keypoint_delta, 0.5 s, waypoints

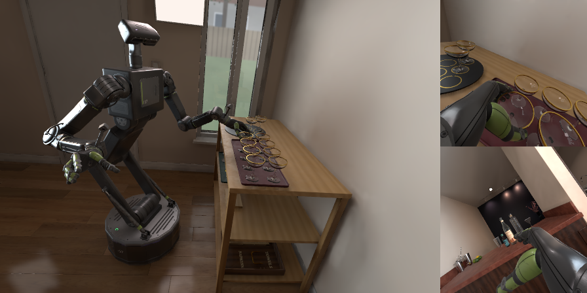R -330 355 528, 81 12 -58, -49 -40 -77, 96, tips 15 -12 123, 21 106 124, 4 106 125, -13 107 122, -28 104 102. L 197 457 1183, 54 64 -55, -71 -1 -71, 82, tips 15 -2 125, 22 -103 125, 4 -95 125, -12 -93 122, -28 -94 107. Base. Camera 1386, 4 42 91, 100 -9 0

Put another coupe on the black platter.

R500500500501500500501500500 L484460539512501511491500491t500475499i499514503m500510500r500500500l500500500 B500500500
